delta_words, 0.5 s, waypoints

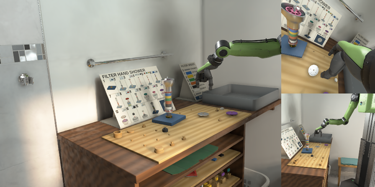R 318 257 1290, -1 100 0, -53 0 85, 48, tips 15 3 124, 15 90 126, 7 43 74, -10 40 66. Base. Camera 427, -1 21 98, 100 6 0

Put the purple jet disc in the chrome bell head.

R right 143 down 112 near 18 ccw 14 close 1t500500500i500500500m500501500r500500499
